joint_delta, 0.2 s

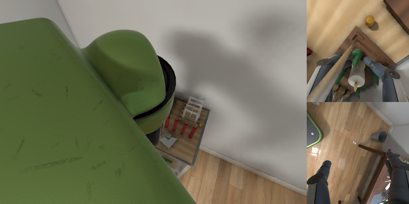R joints 21 -21 111 0 -105 0, 340 -316 111, 40 -15 -90, 85 -31 43, 126, tips 0 -75 146, 12 74 147, -12 74 147. L joints 58 14 70 -15 -51 -154, 340 664 86, -2 -8 -100, 21 97 -8, 26, tips 0 22 145, 12 -21 146, -12 -21 146. Torso joints 842. Base. Head 68 55. Camera 60 69 998, 22 54 -82, 93 -38 0

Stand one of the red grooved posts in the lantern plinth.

Ri500500500m500500500 L500494526504480493501t500501500i500499501m500500500 B500500500
